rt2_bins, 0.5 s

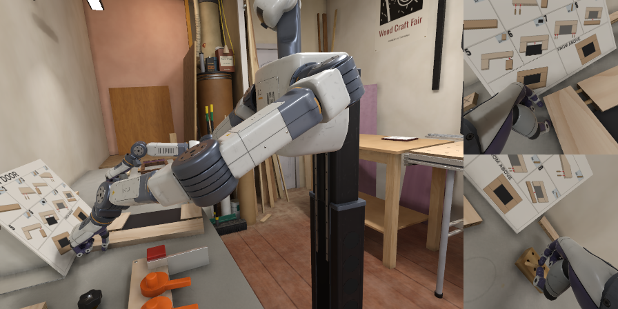R 695 -463 68, 14 -22 -97, 98 18 10, 0, tips 18 35 106, 19 53 109, 7 45 65, -10 41 58, -22 41 52. L 684 -52 16, -2 -34 -94, -100 7 0, 18, tips 15 -24 124, 15 -70 125, 6 -43 74, -10 -40 66, -22 -39 60. Base. Camera 432 679 386, -25 -95 -18, -96 27 -8

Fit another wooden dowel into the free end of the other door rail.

0 121 158 126 197 143 114 255 128 128 128 128 128 128 128 128 128 128 128 128 128 128 128 128 128 128 128 128 128 206 128 128 128 128 128 128 128 128 128 128 128 128 128 128 128 128 128 128
